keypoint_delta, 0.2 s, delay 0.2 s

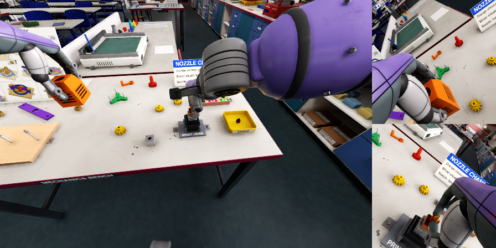R 23 283 312, -2 100 8, -20 -8 98, 3, tips 18 33 106, 18 59 108, 6 44 68, -10 40 59. L -281 171 266, 0 100 0, 12 0 -99, 45, tips 16 -18 125, 24 -78 126, 6 -78 125, -10 -44 55. Camera 378, 0 75 66, 100 0 0

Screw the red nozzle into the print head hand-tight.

R493501500501500504533500489t501508496i502492496m500500496r500501498 L500500500498500516502500485t502481496i499510499m500508498r500500500
